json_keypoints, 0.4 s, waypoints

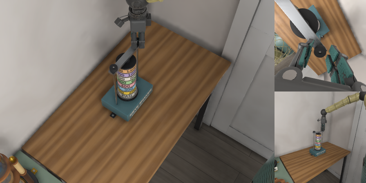R 726 -436 351, 0 -1 -100, 36 -93 1, 44. Camera 444 425 1458, 16 -49 -86, -95 -32 0
{"arm": {"points": [726.3, -434.9, 471.0, 715.0, -406.1, 350.8, 737.7, -465.8, 351.3]}}

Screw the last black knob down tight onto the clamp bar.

{"arm": {"points": [726.2, -435.6, 471.0, 722.1, -417.8, 350.8, 730.2, -454.9, 351.1]}}
